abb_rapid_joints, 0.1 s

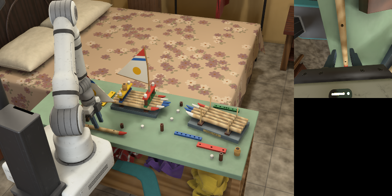R joints -31 36 140 -57 15 -12, 350 115 53, 4 -23 -97, 99 15 0, 37. Torso joints 568. Camera -648 -779 1154, 69 42 -59, 48 -87 -6
MoveAbsJ [-30.6,36.4,140.2,-56.7,15.3,-11.8], vmax, fine, tool0;
g_MoveTo 37.0;
Set_torso [567.5];

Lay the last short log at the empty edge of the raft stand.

MoveAbsJ [-30.6,36.5,140.1,-57.1,15.2,-11.4], vmax, fine, tool0;
